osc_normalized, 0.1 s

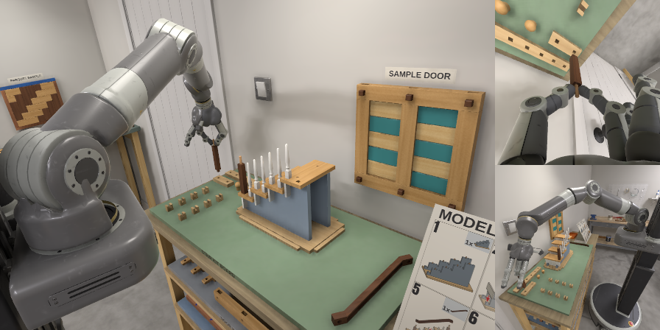R 577 636 204, 19 30 -93, -68 73 10, 3, tips 0 -16 176, 30 104 172, 0 11 178, -30 104 172. Base. Camera 93 -557 647, 43 81 -41, 86 -50 -11

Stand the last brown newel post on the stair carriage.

[0.005, -0.059, 0.140, 0.000, 0.000, 0.000, 1.00, 0.000, 0.000, 0.000, 0.000, -0.012, 0.005, 0.000, 0.000, 0.000, 0.000, -0.012, 0.005, 0.000, 0.000, 0.000]
